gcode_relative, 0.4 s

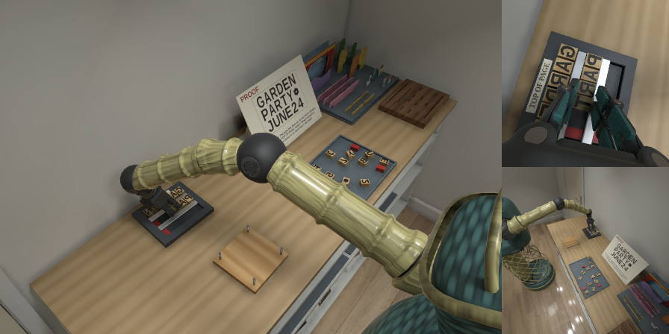R 958 -95 56, 1 -43 -90, -100 -3 0, 31. Base. Camera 124 343 1149, 50 -50 -71, -70 -71 1

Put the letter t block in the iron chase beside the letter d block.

G91 G1 X-0.6 Y0.4 Z-4.3 A0.0 B0.0 C0.0 S46.1
